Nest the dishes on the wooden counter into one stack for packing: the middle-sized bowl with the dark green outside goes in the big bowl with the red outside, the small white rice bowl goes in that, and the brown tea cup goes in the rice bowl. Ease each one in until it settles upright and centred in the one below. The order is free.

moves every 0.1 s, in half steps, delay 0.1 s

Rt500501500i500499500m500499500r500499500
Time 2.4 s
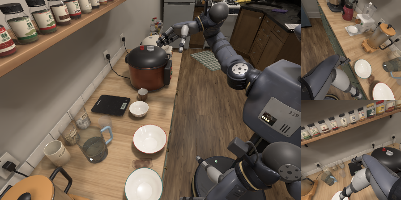C542 R519567411444561444428499570096t515488623i521606624m504606625r487607622l472604602e587581484 L527613295454567558543460581096t515512623i521394624m504394625r487393622l472396602e616608242

R494502496502498500500t500509501i500491501m500491500r500491500l500493504
R485508489504494502500t500511501i500487501m500488500r500488500l500491505
R470516478508490503500t500515501i500486501m500488500r500488500l501491504
R456524469512484505500t500513500i500488500m500488500r500488500l501490504
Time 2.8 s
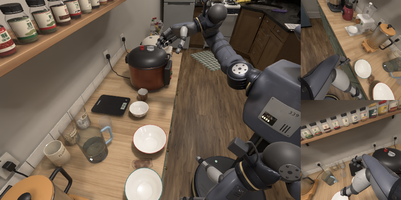C542 R517568409445562444426496568083t515498624i521594625m504596625r487597622l472597606e585582484 L527613295454567558543460581096t515512623i521394624m504394625r487393622l472396602e616608242

R441534458519478509500t500512500i500489500m500488500r500488500l500492502
R432542446521474511500t500513500i500489500m500488500r500488500l500487502
R432550440523474511500t500512500i500488500m500488500r500488500l500487500
R434556438523474513500t500510500i500488500m500488500r500488500l500489500
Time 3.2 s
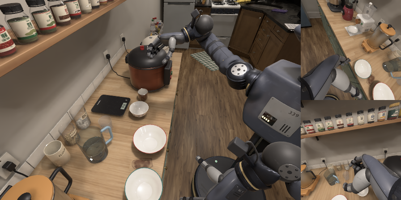C542 R504576399451567444417483553053t515513624i521580626m504582625r488582622l472583610e575584481 L527613295454567558543460581096t515512623i521394624m504394625r487393622l472396602e616608242

R440560436523472513500t500509500i500494500m500489500r500490500l500491500
R447564433521472513500t500502500i500495500m500495500r500495500l500495500
R455568431521474515500t500503500m500497500r500497500l500497500
R461572428521474515500t500503499i500496499e412622448
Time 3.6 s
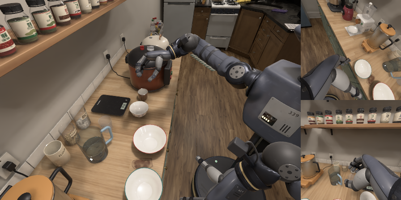C542 R492590385456573447410468530033t515522624i521570626m504570625r488571622l472572609e560592476 L527613295454567558543460581096t515512623i521394624m504394625r487393622l472396602e616608242

R465578428521474515500t501513497i500492498m500495499l500499500e443594452
R477576427521474517500t500503499i500498499m500499499e461572456
R489578427519474517500t501508498i500496499m500497499e471566460
R495578428517476517500t499494502i500505502m500502501
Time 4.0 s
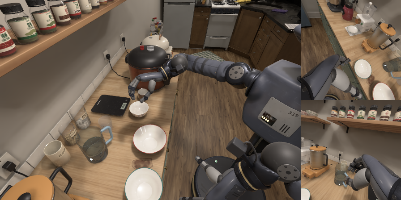C542 R485607370458576451411455506022t516530623i521565624m504567625r488569622l472571609e546614465 L527614295454567558543460581096t515512623i521394624m504394625r487393622l472396602e616608242

R501580428517476517500i500504501
R509582427517476517500
R517580427517476519500
R525576426515476521500
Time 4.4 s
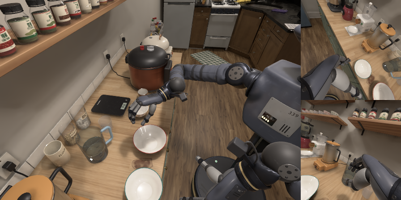C542 R486625354457577453418445483029t515525625i521569625m504569626r488569622l472571609e542627457 L527613295454567558543460581096t515512623i521394624m504394625r487393622l472396602e616608242

R533574428515476521500
R541572429513478521500
R547568429513478521500e505552462
R553562428512478523500e507550459
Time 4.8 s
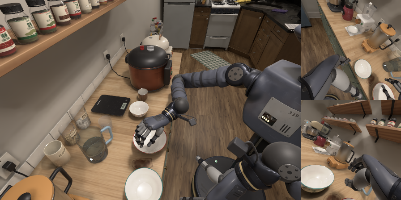C542 R494641338453575454433436463029t515525625i521569625m504569626r488569622l472571609e542640448 L527613295454567558543460581096t515512623i521394624m504394625r487393622l472396602e616608242

R556554434509480521500e511550461
R552546444509484519500e514546465
R541534457507488516500e510532473
R528524472505492510500
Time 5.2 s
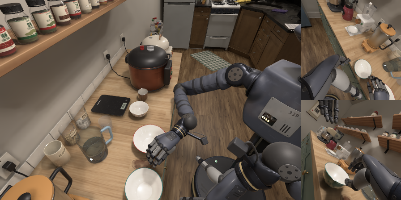C542 R505652324448571453449430450029t515525625i521569625m504569626r488569622l472571609e544651440 L527613295454567558543460581096t515512623i521394624m504394625r487393622l472396602e616608242

R515512485502494506500
R506504494
hold
hold
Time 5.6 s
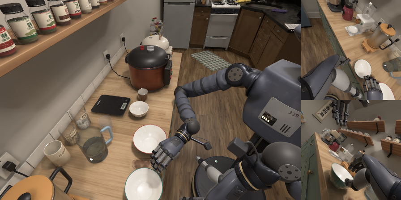C542 R508654321446570453454429447029t515525625i521569625m504569626r488569622l472571609e545654437 L527613295454567558543460581096t515512623i521394624m504394625r487393622l472396602e616608242

R496508500
R494520498
R490534495
R487542493
R485540491
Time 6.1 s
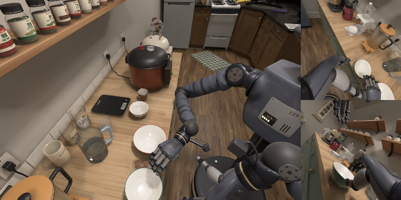C542 R506658321447570453454429447029t515525625i521569625m504569626r488569622l472571609e546655437 L527613295454567558543460581096t515512623i521394624m504394625r487393622l472396602e616608242

R489534491t500506500i500496500m500495500r500495500l500496500
R494524494m500494500l500495500
R496514496i500495500r500495500l500495500
R498506498500502498500t501504499i500498500m500498499
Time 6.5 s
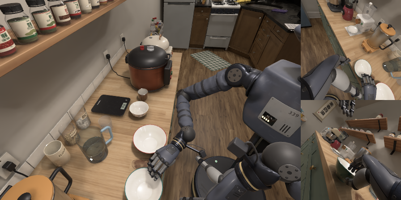C542 R504665319447570452454429447022t515529625i521566625m504565626r488566622l472568609e549659435 L527613295454567558543460581096t515512623i521394624m504394625r487393622l472396602e616608242

Rt501512497i500494499m500497499
Rt500501500i500499500m500499500
hold
Rt499498501i500498500m500497500r500495500l500495500
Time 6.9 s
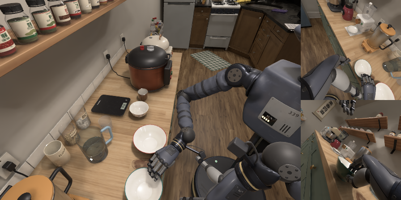C542 R504666319447570453453429447010t516537623i521561625m504562625r488564622l472566609e549659435 L527613295454567558543460581096t515512623i521394624m504394625r487393622l472396602e616608242

Rt500503500i500496500m500495500
Rt500504500m500495500r500494500l500494500
Rt500504500i500496500m500495500r500494500l500494500
Rt500503500i500496500m500495500r500494500l500494500
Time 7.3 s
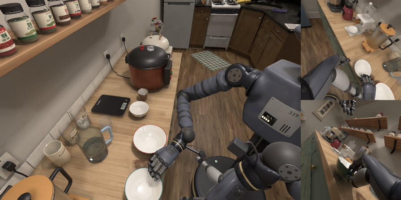C542 R504666319447570453453429447007t515536624i521559625m504558625r488559622l472561609e549659435 L527613295454567558543460581096t515512623i521394624m504394625r487393622l472396602e616608242

Rt500504500i500496500m500495500r500494500l501494500
Rt500499500i500496500m500496500r500500499
hold
Rt501513495i499494497m500497498r501496498l500497500
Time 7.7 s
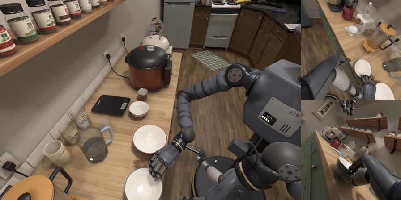C542 R504666319447570453453429447002t515537625i521555626m504552626r487555622l473553609e549659435 L527613295454567558543460581096t515512623i521394624m504394625r487393622l472396602e616608242

Rt503526490i499489495m500495497r501496499
Rt503525490i499489495
Rt503525489i499488495m501494497r500496498
Rt503526487i499485493m501492495r500495498
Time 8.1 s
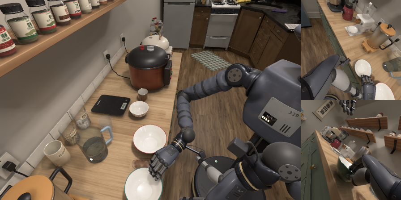C542 R504666319447570453453429447000t515541624i521554625m503552625r488555622l472551610e549659435 L527613295454567558543460581096t515512623i521394624m504394625r487393622l472396602e616608242

R500494502t503529485i499483492m501491495r500494498
R500484502t504530484i500482491
R500466502r501495498
R500450506t502526487i503482492r501497499e478474505
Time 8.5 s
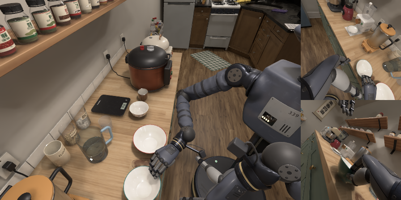C542 R504664319447571453453430447000t516542623i516555625m504551625r487552621l472550610e548659435 L527613295454567558543460581096t515512623i521394624m504394625r487393622l472396602e616608242

R503432510t502527487i503480491e471464510
R503420518498498502500t501528485i503479490
R504426536498496502500
R502442556500496502500t498529485i496481491r500495498
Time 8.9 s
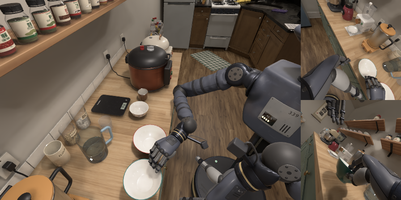C542 R504650322447570452453429447000t519542623i524555625m504551625r488554622l472550610e543652437 L527614295454567558543460581096t515512623i521394624m504394625r487393622l472396602e616608242

R501464578500494502500
R502480594498492500500
R505492604498490500500
R505496606500490502500t496529485r501493497e551370609
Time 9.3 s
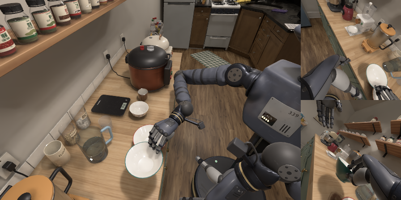C542 R504643340450570450456429445000t520541623i526555625m504550625r487554623l472550610e545637455 L527613295454567558543460581096t515512623i521394624m504394625r487393622l472396602e616608242

R504498588500492502500e539360578
R502500564500492500500
R503502552500492500500e509356513
R504500554500494500500e512364501
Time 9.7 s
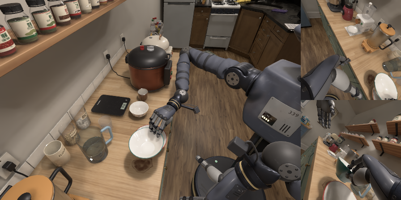C542 R505643358453570447460429442000t520541623i526554625m504550624r487554623l472550610e553608472 L527613295454567558543460581096t515512623i521394624m504394625r487393622l472396602e616608242

R503498568500494502500t495529485i493481491m501493496r501492496
R503498572500494500500
R502498558498496500500
R500498536498498500500
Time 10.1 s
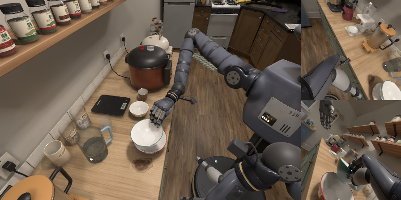C542 R506644371456571445463430439000t519541623i523556626m505550624r487552621l472550610e558582473 L527613295454567558543460581096t515512623i521394624m504394625r487393622l472396602e616608242

R499500514500498500500t495528485i497479489m500494496r501496498 L500500498
hold
hold
R502498500
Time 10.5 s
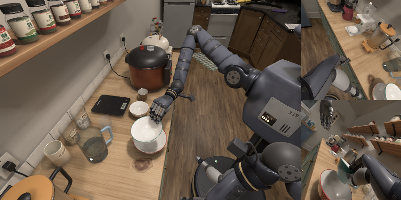C542 R506644374456571445463430439000t518542623i521556625m505550624r487551621l472550610e561578473 L527613295454567558543460581096t515512623i521394624m504394625r487393622l472396602e616608242

Rt494528486i499478490
hold
R500506500500498502500
R500518502504494504500
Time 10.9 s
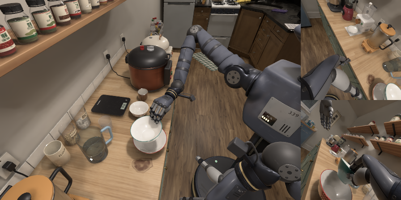C542 R506644374456571445464430439000t516542623i519556625m505551624r487551621l472550610e561578473 L527613295454567558543460581096t515512623i521394624m504394625r487393622l472396602e616608242

R502534504508490503500
R502548504512486505500
R502552504510488505500
R502548502506492504500
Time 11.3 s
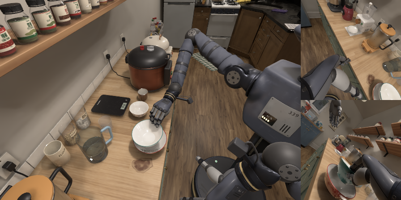C542 R506653375459574447471434431000t516542623i518556625m505551625r487551621l472550610e559582473 L527613295454567558543460581096t515512623i521394624m504394625r487393622l472396602e616608242

R502536502
R502524502t495527486i501477489m500492496r501497499
R502514500
R502508500
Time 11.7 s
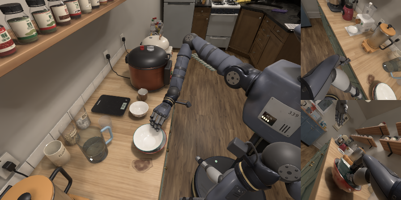C542 R506660375460575447473435429000t516542623i520556625m504551625r488552622l472550610e557589473 L527613295454567558543460581096t515512623i521394624m504394625r487393622l472396602e616608242

R500502500
hold
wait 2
Rt494527485i499478489
R500500498500500500500t496518492i499485494m500495497r500497499
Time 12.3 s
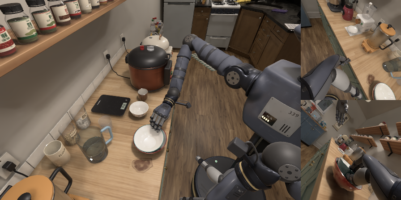C542 R506661375459574447473435429000t516542623i521556625m504551625r488552622l472550610e556590473 L527613295454567558543460581096t515512623i521394624m504394625r487393622l472396602e616608242

R500498498t499504499i500496499m500499500r500499500
Rt500499500i501501500m500501500r500501500l500501500
R502494500t500498500i501502500m500503500r500503500l500503500
R502494500t499498500i500504500m500504500r500504500l500504500
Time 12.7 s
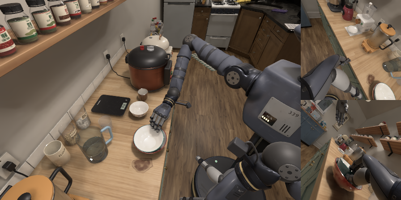C542 R506661375459575447473435429001t517539624i521557626m504552625r488553622l472551609e556590473 L527613295454567558543460581096t515512623i521394624m504394625r487393622l472396602e616608242

R500496500t499497499i500505500m500507500r500508500l500507500
Rt499495499i500505500m500508500r500508500l500510500
Rt499494499m500507500
Rt498494500i500501500l500507500
